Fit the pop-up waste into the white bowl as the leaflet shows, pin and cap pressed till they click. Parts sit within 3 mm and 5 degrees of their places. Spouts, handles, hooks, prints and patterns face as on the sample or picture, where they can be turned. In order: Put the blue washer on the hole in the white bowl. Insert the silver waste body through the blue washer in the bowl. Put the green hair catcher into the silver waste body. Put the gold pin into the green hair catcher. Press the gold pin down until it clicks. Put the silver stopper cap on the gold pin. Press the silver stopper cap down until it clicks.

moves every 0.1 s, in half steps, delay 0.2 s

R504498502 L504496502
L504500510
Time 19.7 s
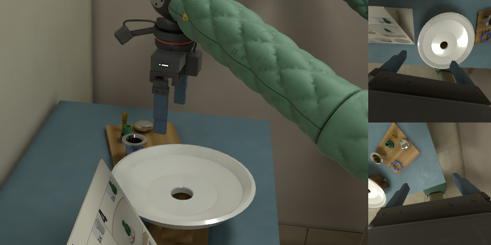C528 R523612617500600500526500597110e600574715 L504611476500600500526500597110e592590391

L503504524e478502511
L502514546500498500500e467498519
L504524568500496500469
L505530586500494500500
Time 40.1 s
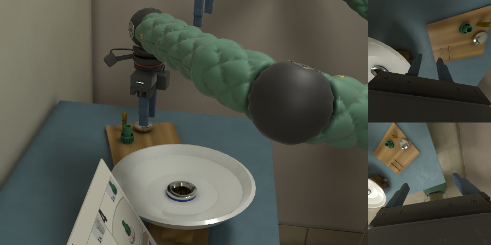C528 R522612617500600500526500597110e600573715 L489651551501600500527500596038e545580439

L463528595e445512602
L467532589e449520596
L474540571e457524583
L482540551
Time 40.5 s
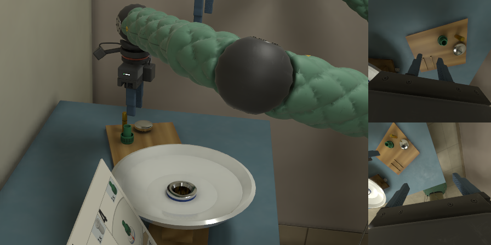C528 R522612617500600500526500597110e600573715 L481657571501600500527500596038e535580458

L489536528
L498526512
L500514502
hold
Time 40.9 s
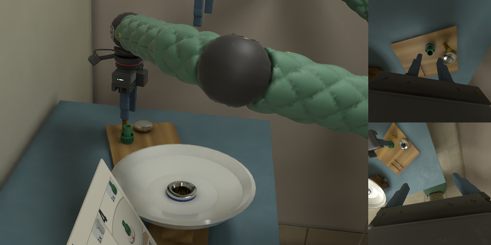C528 R523612617500600500526500597110e600573715 L478665578501600500527500596038e531583466

hold
hold
hold
hold
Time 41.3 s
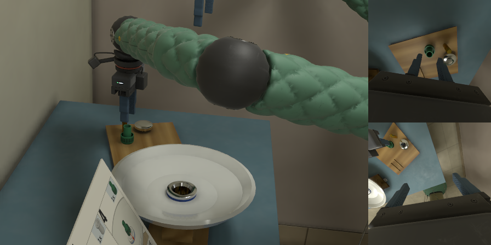C528 R523611617500600500526500597110e600573715 L478666578500600500527500596038e531584466

L502496498
hold
hold
hold
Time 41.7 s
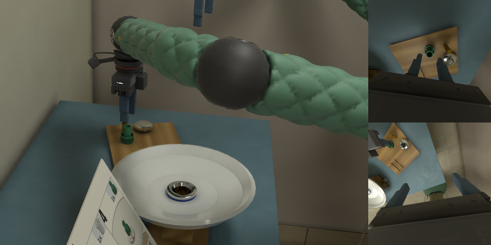C528 R523612617500600500526500597110e600573715 L478666578500600500527500596038e531584466

L502508500
L502518500
L502526500
L502524500
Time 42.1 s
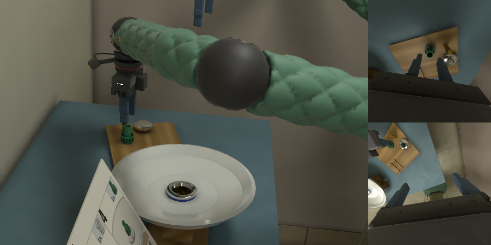C528 R523612617500600500526500597110e600573715 L478668578500600500527500596038e530585466

L502520500e489514516
L502510500
hold
L504500500
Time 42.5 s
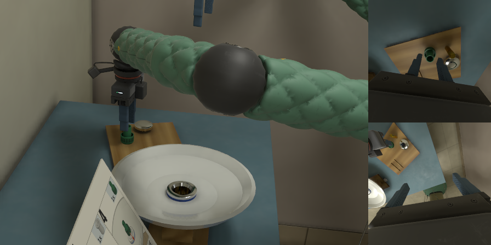C528 R522611617500600500526500597110e600573715 L478673578500600500527500596038e530586466

L502498500500500502479
hold
hold
hold
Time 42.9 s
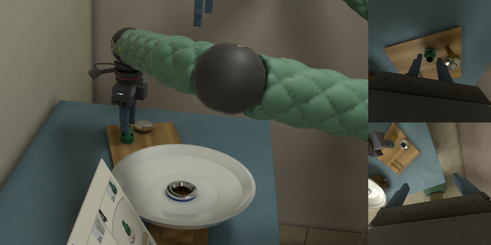C528 R523612617500600500526500597110e600573715 L478673578500600500527500596019e530586466

hold
L502496500500500500497
hold
hold
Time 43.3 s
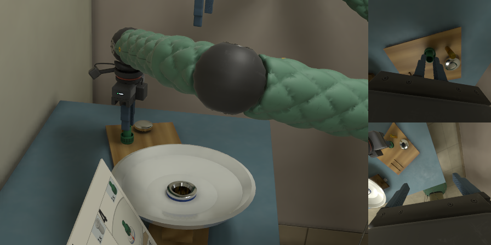C528 R523612617500600500526500597110e600573715 L478673578500600500527500596019e530586466

L502482500
L504464498
L506436492
L511418482e512476490
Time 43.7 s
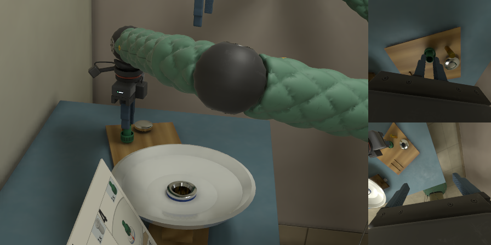C528 R522612617500600500526500597110e600573715 L478670578500600500527500596019e530585466

L519412457e523472467
L532422433e532476445
L539434411e539488425
L541446405e541496419
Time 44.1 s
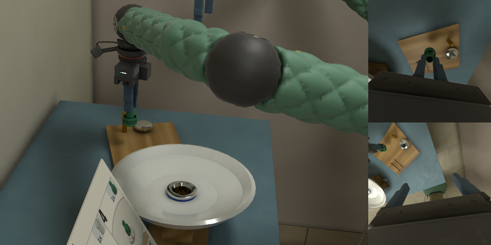C528 R523612617500600500526500597110e600573715 L481654569499600500527500596019e536578456

L541456401e543504417
L543460399e547510416
L545466397e551516414
L545472397e553520416
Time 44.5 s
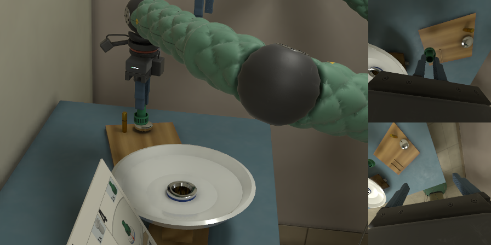C528 R523612617500600500526500597110e600574715 L490644549499600500527500596019e548578436

L548476394e555526418
L548482396e557532420
L545488395e561540420
L546494395e560546426
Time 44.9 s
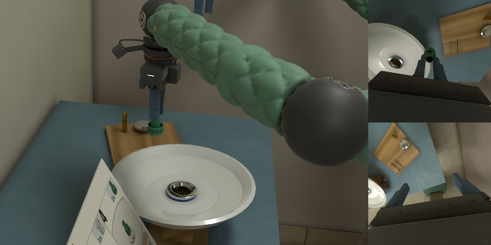C528 R523611617500600500526500597110e600574715 L499640527499600501527500596019e562583416

L545502395e564552426
L543510401e562556432
L539524415e552554448
L530534435
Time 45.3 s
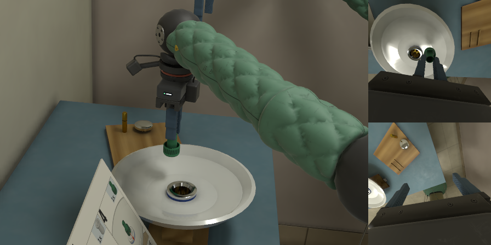C528 R523611617500600500526500597110e600574715 L508641505499600501527500596019e577594399

L517534465
L509528484
L504514498
L504502500
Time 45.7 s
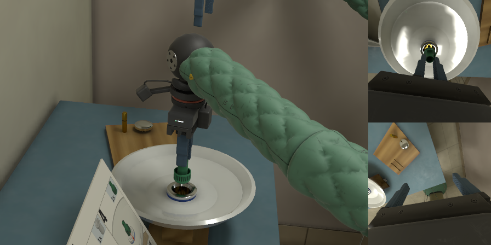C528 R522611617500600500526500597110e600574715 L512648496500600500527500596019e584602392

hold
hold
hold
hold
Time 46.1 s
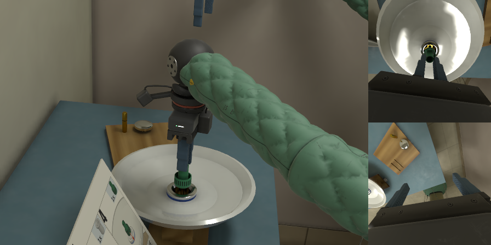C528 R523611617500600500526500597110e600574715 L512649496500600500527500596019e584602392

L502496504
hold
hold
L502498502
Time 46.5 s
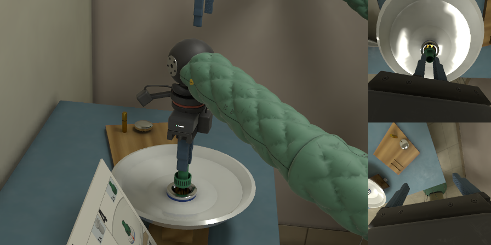C528 R522612617500600500526500597110e600574715 L512648496500600500527500596019e584602392

hold
hold
L502502500
L502508500
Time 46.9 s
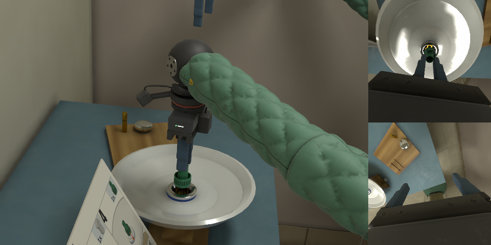C528 R522612617500600500526500597110e600574715 L512649496500600500527500596019e584602392

L502518500
L502524502
L502530502
L502534502
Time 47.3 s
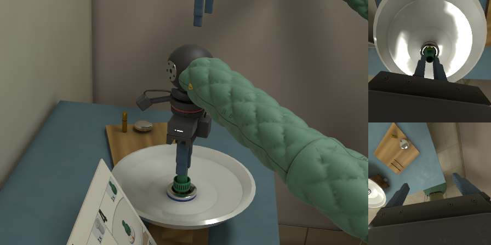C528 R523612617500600500526500597110e600574715 L512653496500600500527500596019e584604392

L504532502
L504528500
L504520502e492496506
L502510502
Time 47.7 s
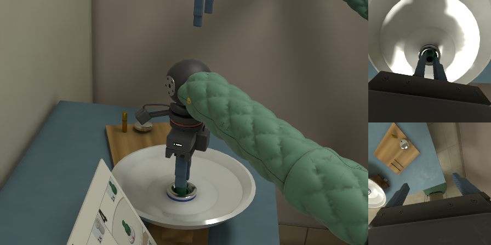C528 R522612617500600500526500597110e600574715 L512660496500600500527500596019e583606392

L502502502
hold
hold
L502498500500500500504
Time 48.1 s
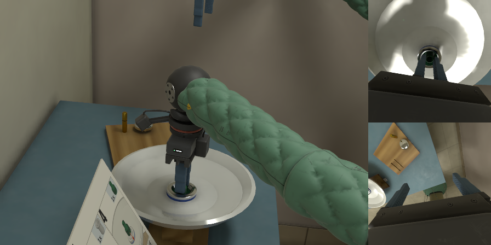C528 R523611617500600500526500597110e600574715 L512662496500600500527500596019e584605392

hold
hold
hold
hold
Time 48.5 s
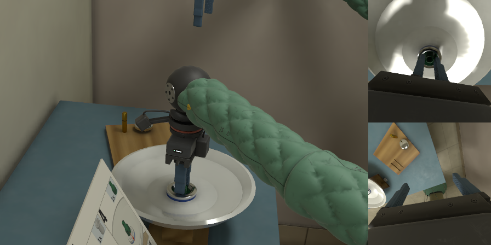C528 R522612617500600500526500597110e600574715 L512662496500600500527500596023e584606392

hold
hold
L502484502
L502470506
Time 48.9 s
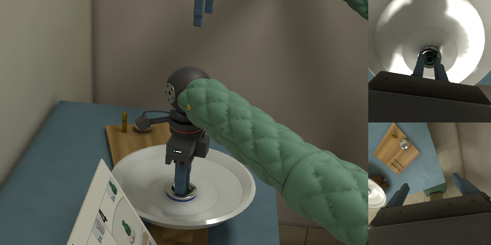C528 R523611617500600500526500597110e600574715 L512662496500600500527500596023e584606392

L493456526
L484452550500500500508
L474460575
L467472591e421440575
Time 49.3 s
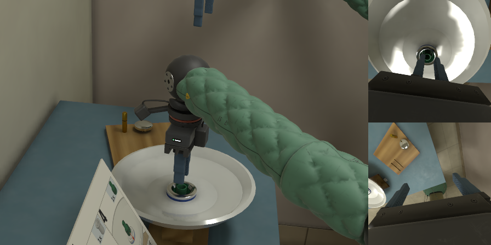C528 R523611617500600500526500597110e600574715 L510655501500600500527500596023e579601395

L465484599e419440583
L465486601e421446587
L465490601e423458589
L467496599e427466592
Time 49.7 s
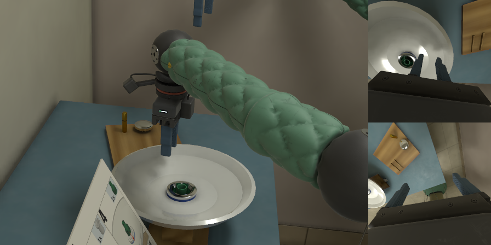C528 R522612617500600500526500597110e600574715 L502651521500600500527500596031e564589411

L465500599e429472596
L463500601e431476598
L465502599e435482598
L465504599e437488602
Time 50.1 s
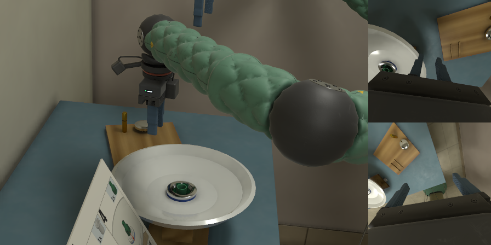C528 R522612617500600500526500597110e600574715 L494651541500600500527500596031e551582429

L465506597e441494602
L465508601e442498606
L465512599e444506606
L467516597e448512606
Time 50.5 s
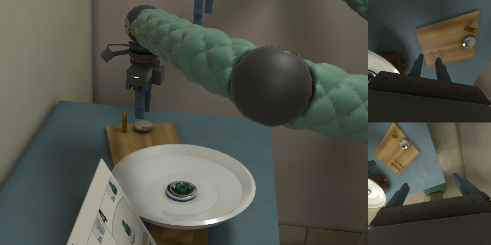C528 R522612617500600500526500597110e600574715 L486653562500600500527500596031e540578449

L467520595e452516604
L469522591e457520603
L473524575e463524589
L478526559e469526575
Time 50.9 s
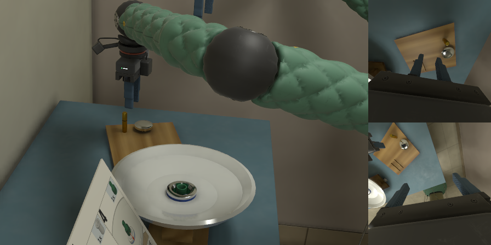C528 R522612617500600500526500597110e600573715 L478658582500600500527500596031e531580469

L487526538
L493520520
L500510506
hold
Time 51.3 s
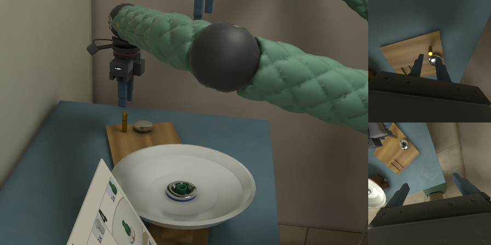C528 R522612617500600500526500597110e600573715 L475663591500600500527500596031e528582478

hold
hold
hold
L502498498
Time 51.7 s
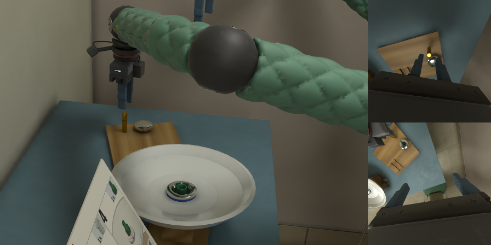C528 R523611617500600500526500597110e600573715 L475664591500600500527500596031e527583478

L502498496
hold
hold
hold
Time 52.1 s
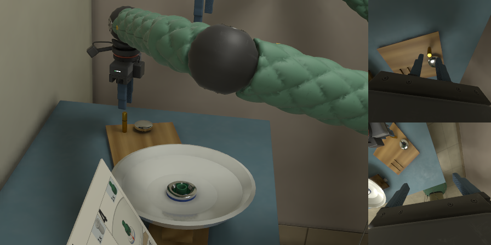C528 R523612617500600500526500597110e600573715 L475664591500600500527500596031e527583478

L502508500
L502520500
L500528500
L500526500
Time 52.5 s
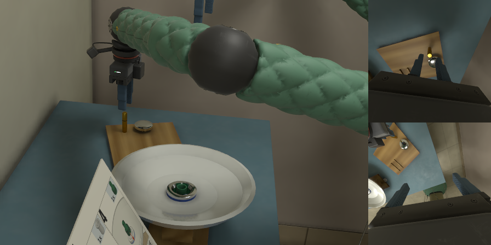C528 R523611617500600500526500597110e600573715 L475666591500600500527500596031e527584478

L502522500e491518516
L504514500
L502504500
hold
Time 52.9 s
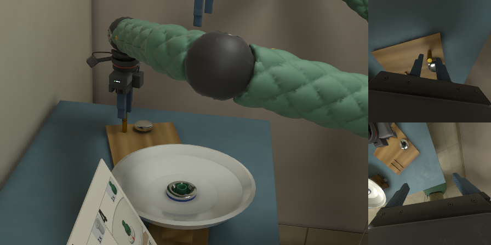C528 R522612617500600500526500597110e600573715 L475671591500600500527500596031e526586479

L502498498500500500469
hold
hold
L502496500
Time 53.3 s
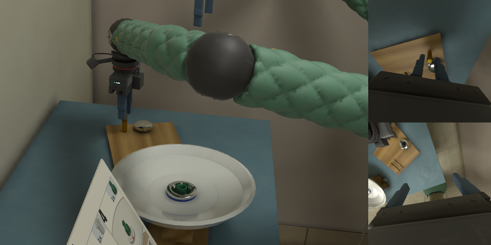C528 R523612617500600500526500597110e600573715 L475672591500600500527500596012e526586478

hold
hold
L502480500
L502462498
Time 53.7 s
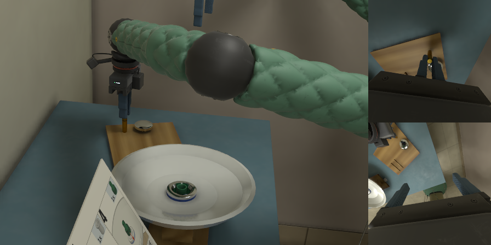C528 R523612617500600500526500597110e600573715 L475672591500600500527500596012e526586479

L506436490
L511420478e512474488
L520414453e521468465
L530420429e526474441
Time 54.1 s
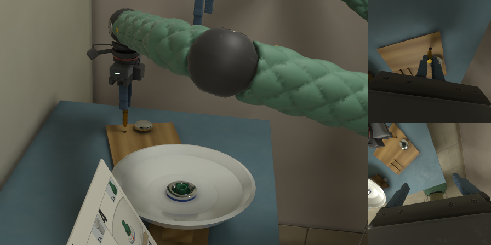C528 R522612617500600500526500597110e600573715 L475661589500600500527500596012e529581475

L535434409e531484421
L539444401e535492415
L541456397e537500413
L541460399e539504415
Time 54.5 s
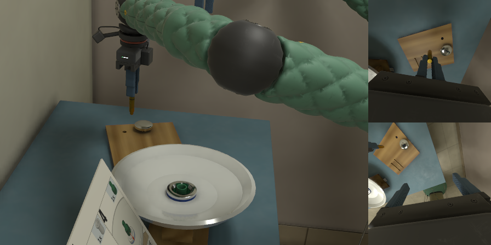C528 R523611617500600500526500597110e600573715 L482647572499600500527500596012e537575458

L541464397e543508413
L543470395e547514412
L543474395e549518416
L543476395e551522418
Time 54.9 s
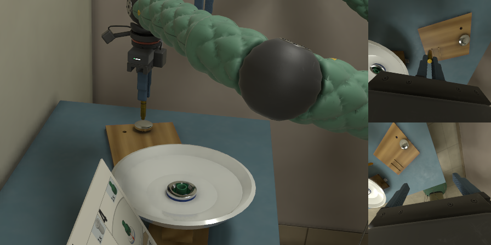C528 R523612617500600500526500597110e600574715 L491640550499600501527500596012e548576437

L544480393e553528418
L544484393e557532418
L542490395e557540422
L544496393e561548422
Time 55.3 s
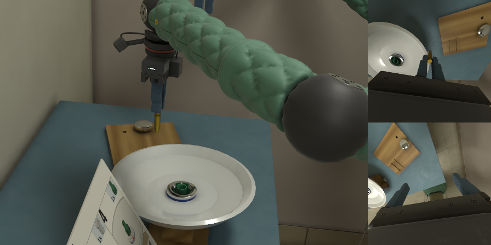C528 R523611616500600500526500597110e600574715 L499636528499600501527500596012e561581417

L544502393e565554422
L541510399e560556434
L537522413e554556444
L530530433
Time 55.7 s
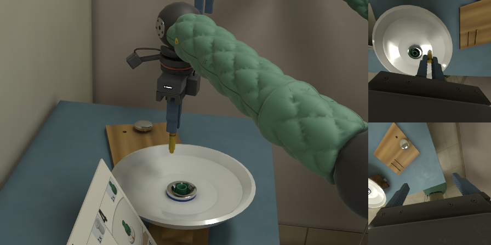C528 R523611617500600500526500597110e600574715 L508637506499600501527500596012e576593400

L517530461
L509526482
L504514496
hold
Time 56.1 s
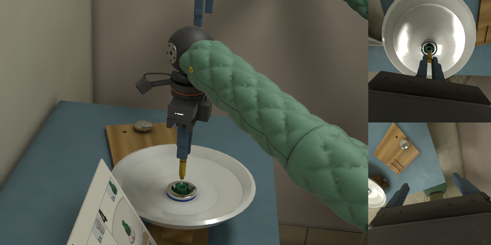C528 R523611617500600500526500597110e600574715 L512644496500600500527500596012e584601393

hold
hold
hold
L502496504
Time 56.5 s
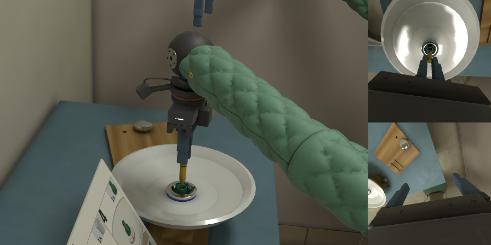C528 R522612617500600500526500597110e600574715 L512645496500600500527500596012e584601392

L504496504
L504496504
hold
hold
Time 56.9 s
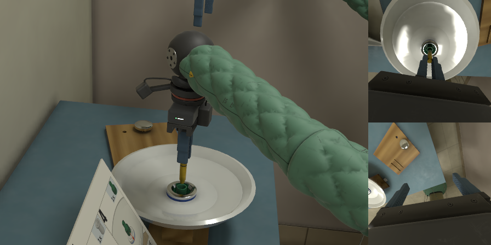C528 R522612617500600500526500597110e600574715 L512645496500600500527500596012e584601393

hold
L502502500
L502508500498500500500
L502514500
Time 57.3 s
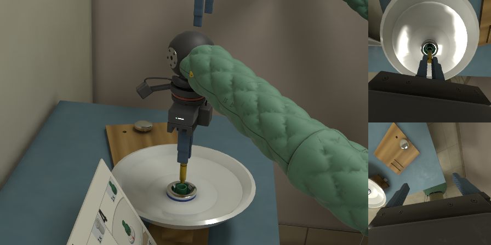C528 R523611617500600500526500597110e600574715 L512645496500600500527500596012e584601393

L502518502
L502522500
L502528500
L504530500e494502504
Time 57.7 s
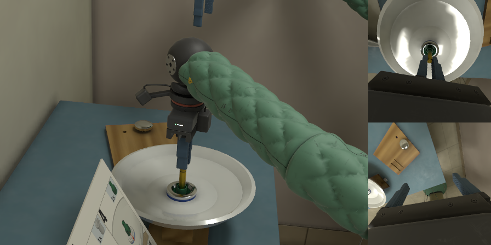C528 R522612617500600500526500597110e600574715 L512650496500600499527501596012e583603392

L504532502
L502526502
L502522502
L502514500
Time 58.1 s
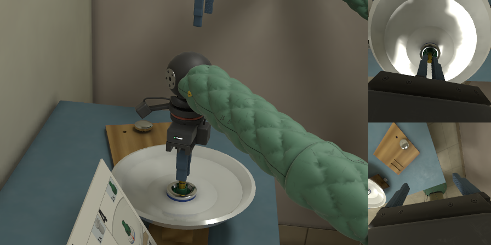C528 R523611617500600500526500597110e600574715 L512657496500600499527501596012e583604392

L504508500
hold
hold
hold
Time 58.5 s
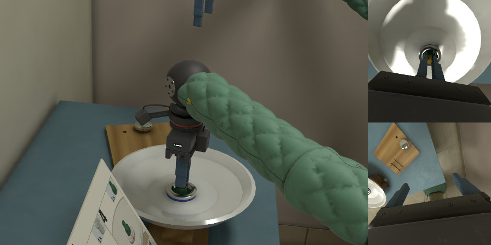C528 R523611617500600500526500597110e600574715 L512659496500600499527501596012e583605392

L502496500500500500500
hold
hold
hold
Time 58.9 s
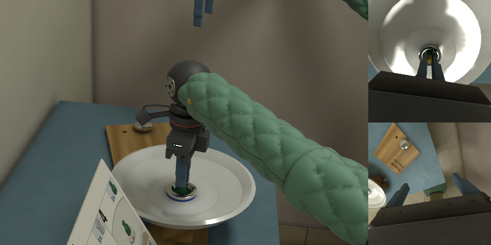C528 R522612617500600500526500597110e600574715 L512659496500600500527500596012e584605392

L502498502500500500510
hold
hold
hold
